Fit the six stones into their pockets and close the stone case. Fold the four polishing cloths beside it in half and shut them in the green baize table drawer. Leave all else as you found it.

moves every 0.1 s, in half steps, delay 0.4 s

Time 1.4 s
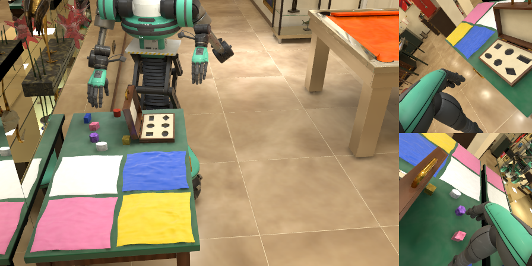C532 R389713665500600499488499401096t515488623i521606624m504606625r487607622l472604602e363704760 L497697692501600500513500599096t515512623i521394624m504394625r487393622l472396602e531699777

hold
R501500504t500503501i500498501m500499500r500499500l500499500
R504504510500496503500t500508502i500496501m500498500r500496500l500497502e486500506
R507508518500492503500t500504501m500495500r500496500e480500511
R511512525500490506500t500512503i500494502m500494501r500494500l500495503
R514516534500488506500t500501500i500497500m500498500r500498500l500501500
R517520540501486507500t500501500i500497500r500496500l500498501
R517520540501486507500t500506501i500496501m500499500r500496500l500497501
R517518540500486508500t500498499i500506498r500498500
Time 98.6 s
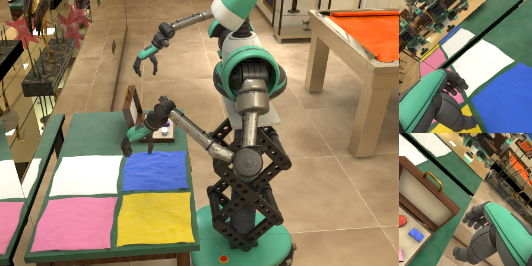C532 R442692689500600500402500481052t515513625i521580626m504580626r488581622l472583609e538633739 L450708550500600507600500496056t515489625i521418625m504418625r488417621l472415609e545691505

B453534501
B453533501
B456532500
B458531500
B462528500
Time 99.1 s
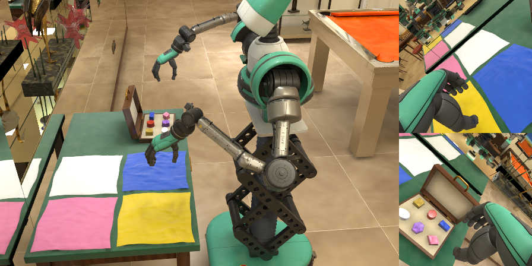C532 R467692674500600500402500481052t515513625i521580626m504580626r488581622l472583609e563633725 L474708536500600507600500495056t515489625i521418625m504418625r488417621l472415609e570691490

B467524500
B472520500
B478516500
B484512500
B491507500
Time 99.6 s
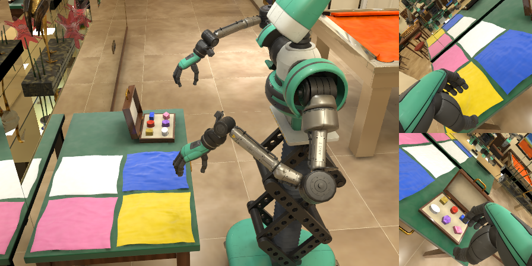C532 R490692660500600500402500481052t515513625i521580626m504580626r488581622l472583609e585633712 L498708522500600507600500495056t515489625i521418625m504418625r488417621l472415609e592691477

hold
hold
hold
hold
hold
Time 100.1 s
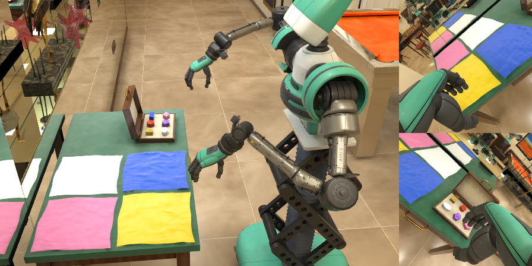C532 R500692655500600500402500481052t515513625i521580626m504580626r488581622l472583609e593633707 L507708516500600507600500495056t515489625i521418625m504418625r488417621l472415609e600691472

hold
hold
hold
hold
R489498500
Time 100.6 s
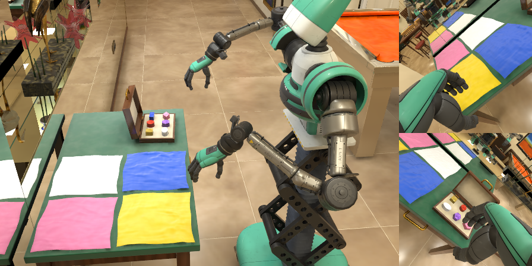C532 R499692655500600500402500481052t515513625i521580626m504580626r488581622l472583609e593633707 L507708517500600507600500495056t515489625i521418625m504418625r488417621l472415609e600691472

R475494497500502503500r500499500l500499500
R453490496500504506500t500505500i500497500m500498500
R436488496499506507500t500502500i500498500r500498500
R424488495499506507500t500505500i500497500l500499500
R418486495499506510500t500500499i500499500r500498500
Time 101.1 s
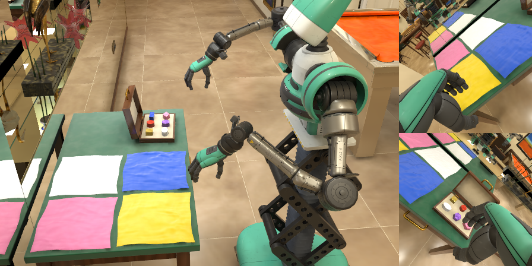C532 R499692655500600500402500481052t515513625i521580626m504580626r488581622l472583609e592634707 L507708517500600507600500495056t515489625i521418625m504418625r488417621l472415609e600691472

R415486495499508510500t500499500m500499500l500499500
R415484495499508510500t500499500l500498500
R417484493500508511500m500499500r500499500
R418486495500508511500t500502500i500499500m500498500r500498500
R417486493499506510500t500504500i500497500l500499500
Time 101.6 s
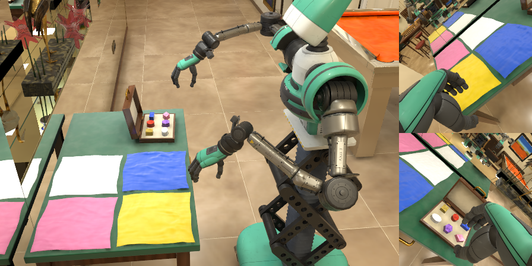C532 R480689654493600499401493486046t515517624i521577626m504578626r488579622l472581609e576641705 L507708517500600507600500495056t515489625i521418625m504418625r488417621l472415609e600691472

R415486495499506510500t500502500i500498500m500498500r500498500l500499500
R415486495500506511500t500503500i500497500l500499500e440512466
R417488496501508510500t500501500i500499500m500498500r500498500l500498500
R415494498500506508500t500504499i500497499
R415504500t500502500i500499500m500498500r500498500
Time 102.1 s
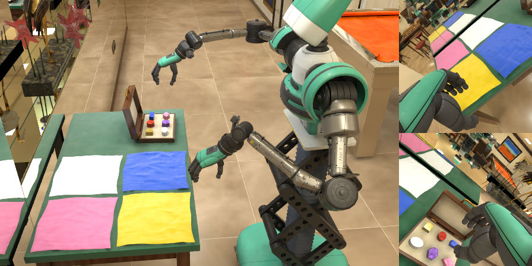C532 R460685652486599499401486492044t515517624i521576626m504576625r488577622l472579609e563647700 L507708516500600507600500495056t515489625i521418625m504418625r488417621l472415609e600691472

R414512502t500503500i500497500l500498500
R418518503t500500501i500499500m500498500r500498500
R434524502t500503500i500498500l500498500
R452528503t500499500i500501500
R473524504
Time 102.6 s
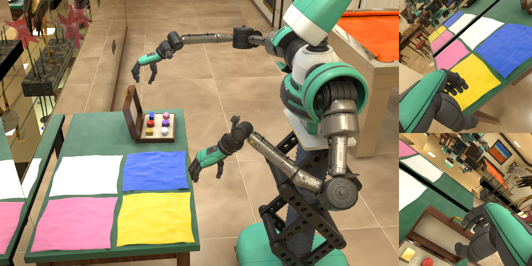C532 R437683652480598499402480496037t515522624i521573625m504574625r488574622l472577609e547650690 L507708516500600507600500495056t515489625i521418625m504418625r488417621l472415609e600691472

R487518504
hold
hold
R500500500
R500500500
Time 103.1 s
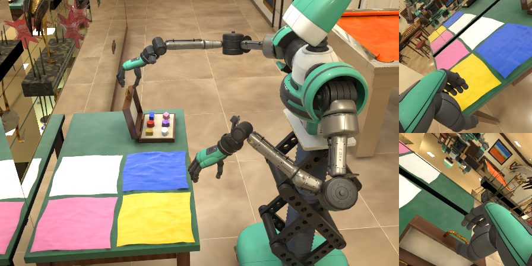C532 R422689652480598499402479496035t515522624i521572625m504572625r488572622l472575609e536653678 L507708516500600507600500495056t515489625i521418625m504418625r488417621l472415609e600691472

R500500500r500499500l501499500
R500502500t500505499i500497499m500498499
R497508500t500502500i500498500m500498500r500497500l500498500
R494516500i500499500m500499500r500496500l500496500
R494520500t500504499i500498500m500499500r500495500l500494500
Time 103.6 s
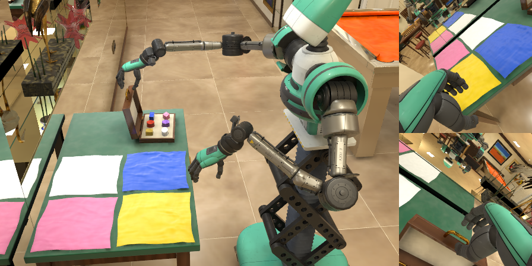C532 R421690652479598499402479496036t515521624i521572625m504572625r488572622l472575609e536653678 L507708516500600507600500495056t515489625i521418625m504418625r488417621l472415609e600691472

R494520500t500504500i500496500m500496500l500497500
R494516500i500496500m500495500r500497500l500497500
R497512500t500502501i500496500
R500508500499502499500t500501500i500499500m499500500
R500504500t500506498i500497499m500499499
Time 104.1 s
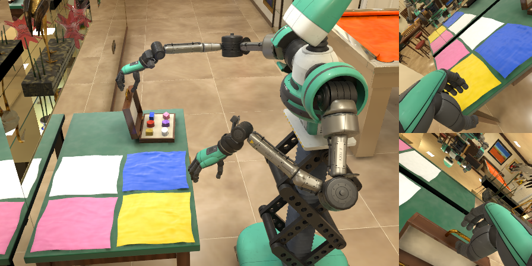C532 R420694652479598499402479496029t515526624i521569625m504570625r488567622l472569609e536654677 L507708516500600507600500495056t515489625i521418625m504418625r488417621l472415609e600691472

R500500500500500500500t500501500i501500500m500499500
Rt500504499i500498500m500498500
Rt499498501i500500501r500497500l500497500
Rt500502500i500497500m500496500r500494500l500494500
Rt500502501i500496500m500496500
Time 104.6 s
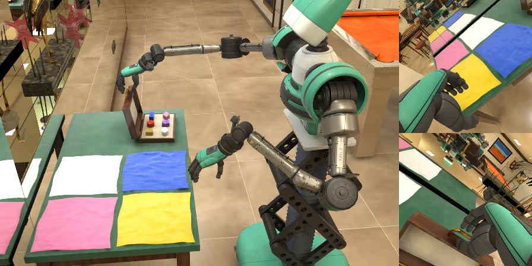C532 R420696652479598499402479497019t515530624i521565625m504565625r488565622l472567609e535655676 L507708516500600507600500495056t515489625i521418625m504418625r488417621l472415609e600691472

Ri500495500m500496500r500494500l500494500
Rt500503500i500496500m500496500r500494500l500494500
Rt500504500i500495500m500496500r500494500l500494500
Rt500505500i500495500m500495500r500500499l500494500
R500500500i500495500m500495500r500501499
Rt500499500i500499500m500498500
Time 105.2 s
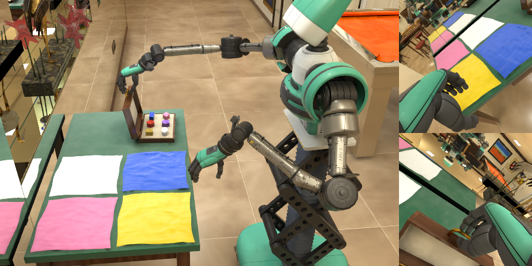C532 R420696652479598499402479497013t515533624i521561625m504560625r488559622l472561610e535655676 L507708516500600507600500495056t515489625i521418625m504418625r488417621l472415609e600691472

Rt500505498i500497499m500500499
Rt500510497i499496498m500499499r500499500
Rt501513496i499494498m500498499
Rm500497499
Ri500493497m500496498r500498499l500499500
Ri500492497
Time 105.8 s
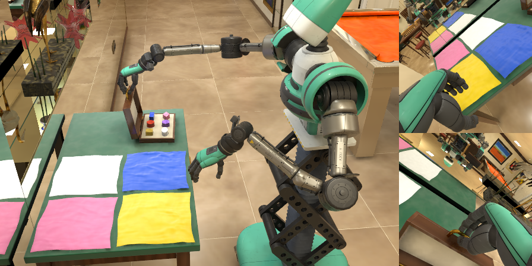C532 R419696652479598499402479497005t515536624i521556626m504556625r488557621l472553610e535655676 L507708516500600507600500495056t515489625i521418625m504418625r488417621l472415609e600691472

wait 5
R501498501
hold
hold
R507496501
R516492501500500503500e516494521
R524490501500500506500e523494531
R530490501499500507500
R537490503499500507500r501500500
R545490503499500507500
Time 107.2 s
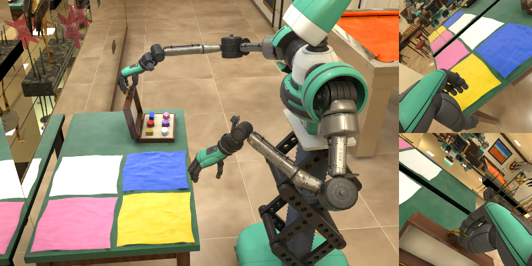C532 R420696652479598499402479497003t515537624i521556625m504556625r487556621l472552610e536655676 L507709516500600507600500495056t515489625i521418625m504418625r488417621l472415609e600691472

R551490503500500508500
R557492503500500511500
R558496504500500511500
R561500504499500510500
R561504504499500510500
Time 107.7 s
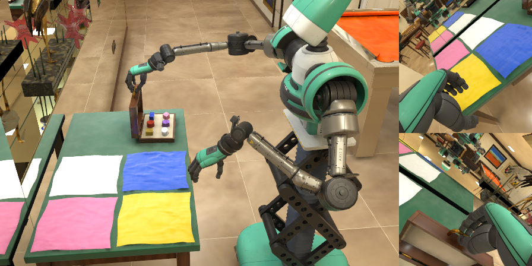C532 R431695653472596499404472497004t516537624i521555625m504556625r488556621l472552610e546655688 L507709516500600507600500495056t515489625i521418625m504418625r488417621l472415609e600691472

R559510503499500510500
R559520503499500510500t500509497r499500500
R557528503500500508500t500502499i500497499m501500500
R552532501500498508500
R552534501500500508500
